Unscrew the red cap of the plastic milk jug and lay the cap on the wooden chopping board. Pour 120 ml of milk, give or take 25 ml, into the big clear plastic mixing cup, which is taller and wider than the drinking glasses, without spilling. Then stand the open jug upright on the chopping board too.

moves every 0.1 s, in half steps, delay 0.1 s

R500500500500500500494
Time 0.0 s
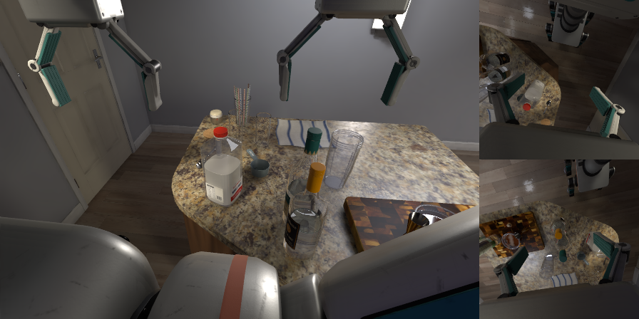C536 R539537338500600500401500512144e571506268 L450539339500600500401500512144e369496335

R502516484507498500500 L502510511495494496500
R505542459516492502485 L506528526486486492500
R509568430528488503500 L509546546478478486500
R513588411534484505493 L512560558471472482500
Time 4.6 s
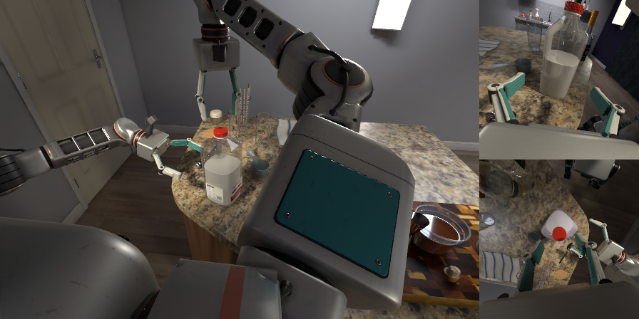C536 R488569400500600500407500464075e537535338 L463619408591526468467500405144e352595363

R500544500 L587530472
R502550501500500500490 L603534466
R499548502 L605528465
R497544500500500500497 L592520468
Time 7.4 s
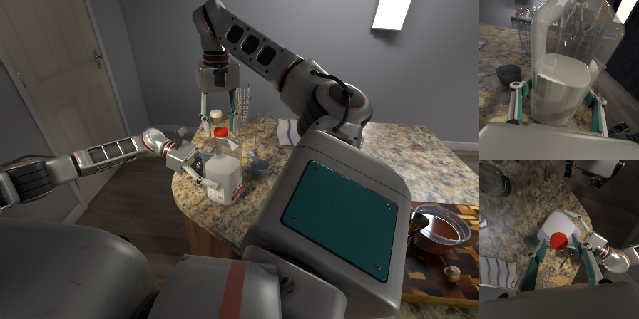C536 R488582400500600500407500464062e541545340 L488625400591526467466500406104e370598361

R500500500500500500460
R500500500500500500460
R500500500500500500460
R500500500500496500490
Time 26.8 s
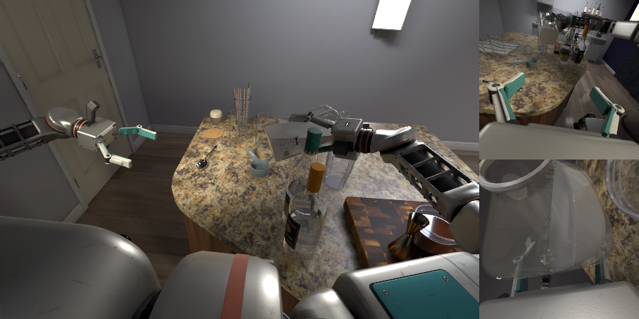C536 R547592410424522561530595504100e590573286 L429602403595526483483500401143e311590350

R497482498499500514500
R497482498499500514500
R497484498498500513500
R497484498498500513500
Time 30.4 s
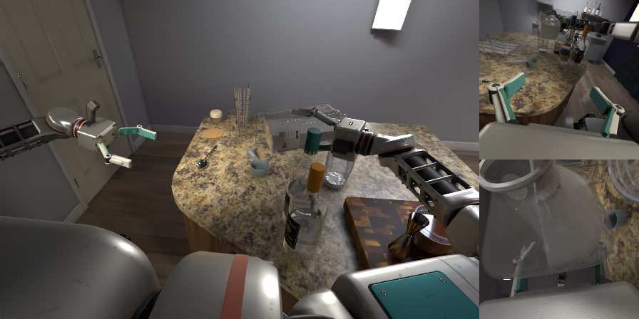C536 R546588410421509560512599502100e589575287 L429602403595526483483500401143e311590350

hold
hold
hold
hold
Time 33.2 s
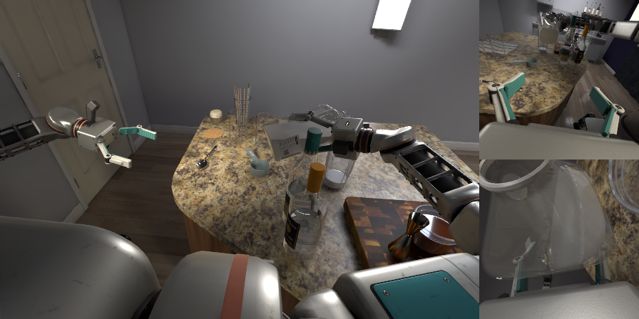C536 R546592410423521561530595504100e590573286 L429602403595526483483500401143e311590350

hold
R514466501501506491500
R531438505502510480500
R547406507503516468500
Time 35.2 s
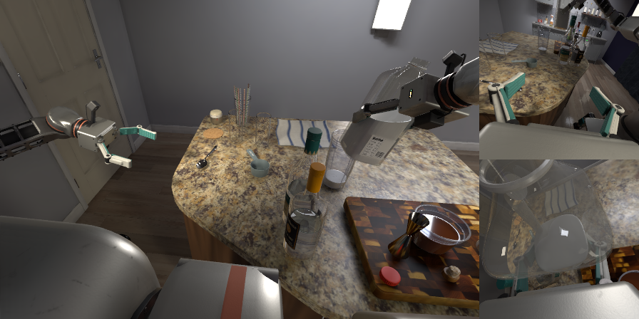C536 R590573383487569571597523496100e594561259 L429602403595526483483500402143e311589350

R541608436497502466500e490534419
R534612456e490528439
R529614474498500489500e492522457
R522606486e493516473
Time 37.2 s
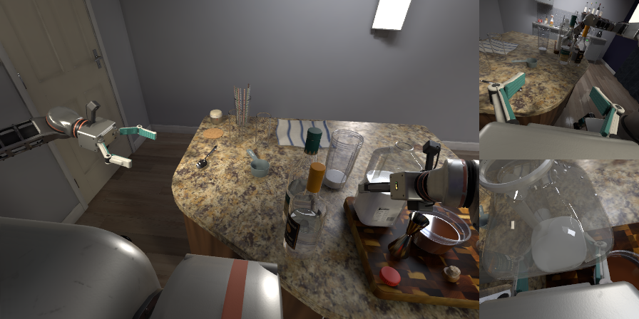C536 R601615371504571571600500493100e592569241 L429602403595526483483500401143e311590350

hold
hold
hold
hold
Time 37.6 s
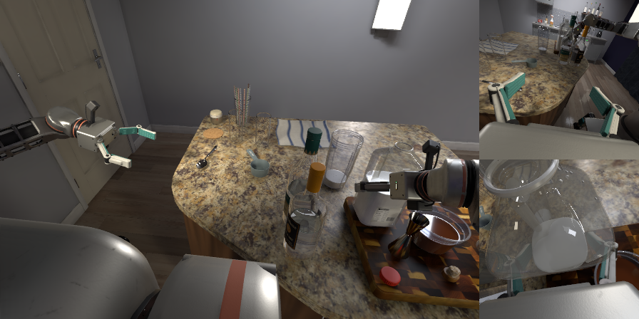C536 R601614371505570571600500493123e592569241 L429602402595526483483500401143e311590350

hold
hold
hold
hold
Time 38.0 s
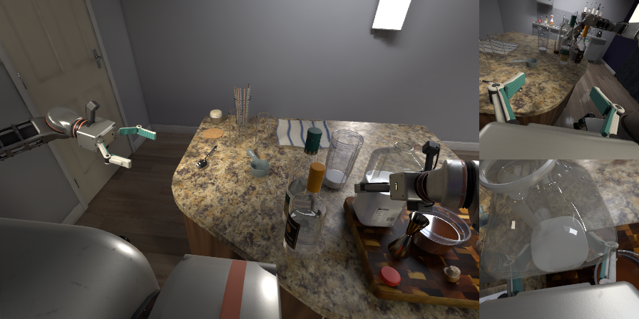C536 R601615371504571571600500493124e592569241 L429602402595526483483500401143e311590350

R500502500
R502504501
hold
hold
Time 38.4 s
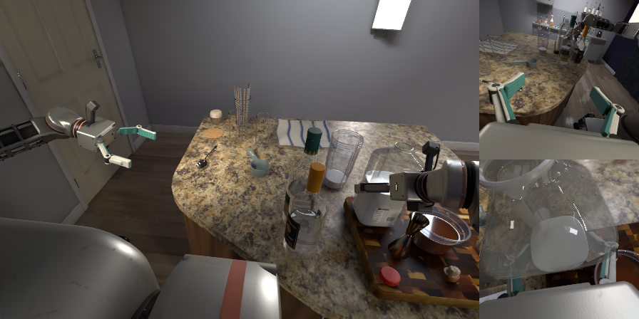C536 R601615371504571571600500493124e592569241 L429602402595526483483500401143e311590350

hold
hold
R499470492
R498440482
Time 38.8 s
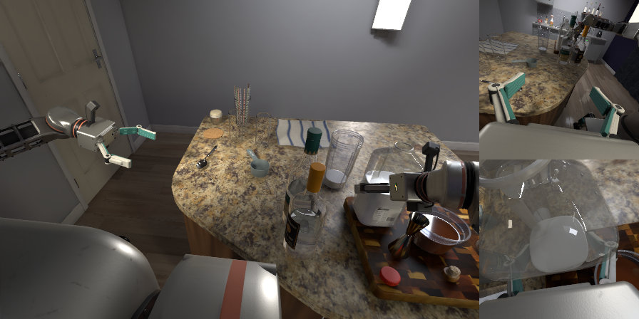C536 R601616371504571571600500493124e592569241 L429602402595526483483500401143e311590350

R498408472
R497390463e494506478
R496386448
R496388430
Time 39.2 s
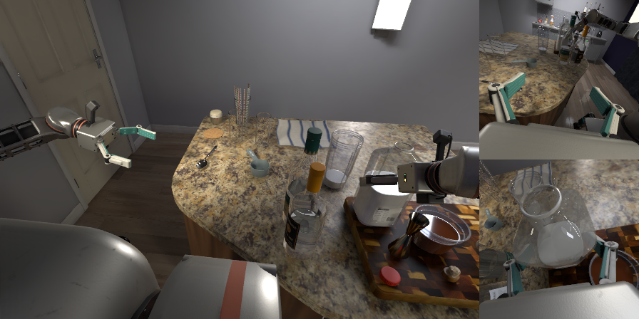C536 R601607368505571571600500493124e592569238 L429602402595526483483500402143e311590350

R494396409
R493402394
R491416393e478518442
R492430405
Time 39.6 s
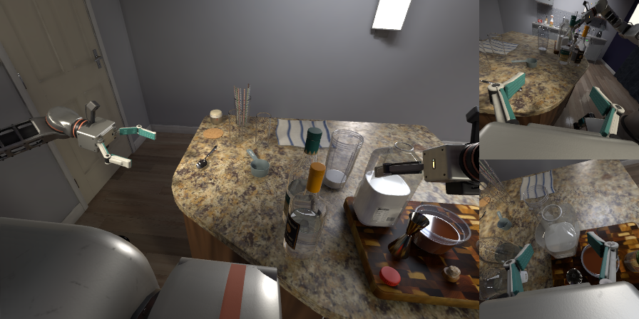C536 R600587355505570571600500493124e589570230 L429602402595526483483500402143e311590350

R494454434
hold
hold
hold
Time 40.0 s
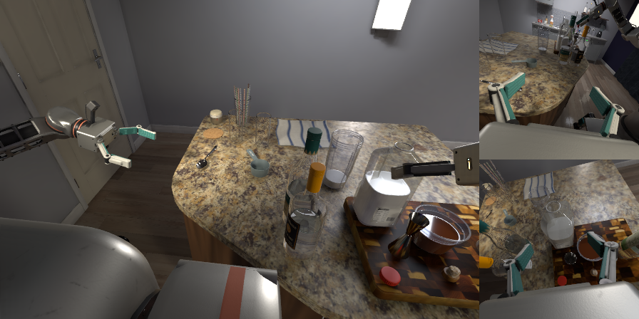C536 R599578343505570571600500493124e586573223 L429602402595526483483500402143e311590350

hold
hold
R500500500
hold
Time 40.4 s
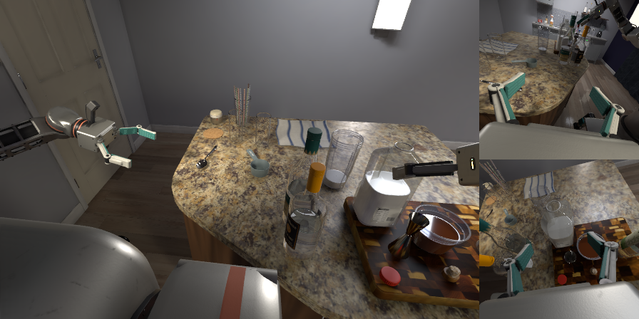C536 R599578342504571571600500493124e586573223 L429602402595526483483500402143e311590350

hold
hold
hold
hold
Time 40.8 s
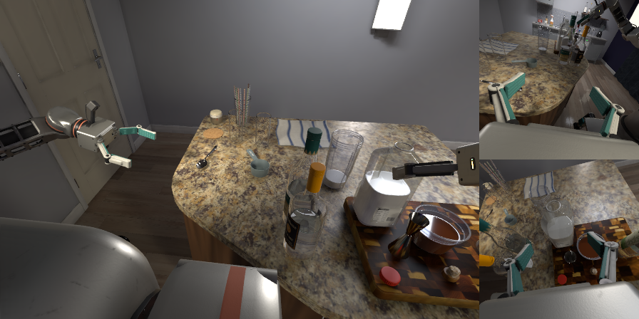C536 R599578343504571571600500493124e586573223 L429602402595526483483500401143e311590350

hold
hold
hold
hold
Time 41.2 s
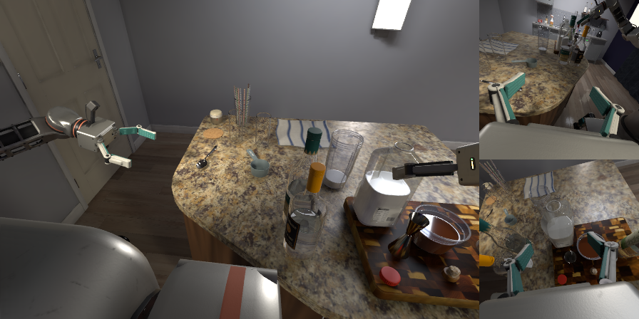C536 R599578343504571571600500493124e586573223 L429602402595526483483500401143e311590350

hold
hold
hold
hold
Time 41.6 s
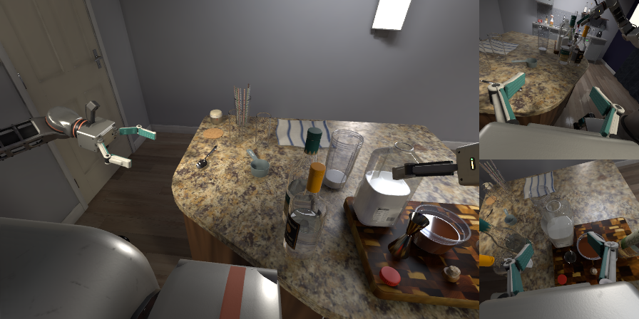C536 R599578343504571571600500493124e586573223 L429602402595526483483500401143e311590350

done
